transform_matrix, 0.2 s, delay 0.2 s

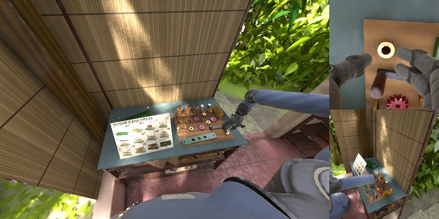R 534 -681 72, 0 0 -100, 6 100 0, 39, tips 0 -31 176, 15 30 178, -15 30 178. Base. Head -13 46. Camera 133 -29 872, 68 -15 -72, -22 -98 -1
matrix: -0.998 0.065 -0.003 0.534 0.065 0.998 -0.002 -0.681 0.003 -0.002 -1.000 0.072; gripper: 0.039; thumb: 0.000 -0.031 0.176; index: 0.015 0.030 0.178; middle: -0.015 0.030 0.178
base: 0.000 0.000 0.000
head: -0.222 0.798

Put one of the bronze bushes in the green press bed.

matrix: -0.998 0.065 0.000 0.533 0.065 0.998 -0.003 -0.682 0.000 -0.003 -1.000 0.065; gripper: 0.040; thumb: 0.000 -0.032 0.176; index: 0.015 0.031 0.178; middle: -0.015 0.031 0.178
head: -0.219 0.798
